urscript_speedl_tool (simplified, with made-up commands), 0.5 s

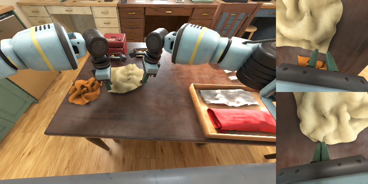R 35 388 384, -18 98 -1, -13 -2 99, 2. L -141 376 335, -1 100 0, 13 0 -99, 25. Base. Head -3 52. Camera 423, 0 79 62, 100 0 0

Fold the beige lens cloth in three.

right: speedl(in_tool([0.000, 0.000, 0.000, 0.00, 0.00, 0.00]), a=5)
right: rq_move(255)
left: speedl(in_tool([0.009, 0.005, 0.049, 0.00, 0.00, -0.02]), a=5)
left: rq_move(197)
set_base([0.000, 0.000, 0.000])
set_head([0.00, 0.00])
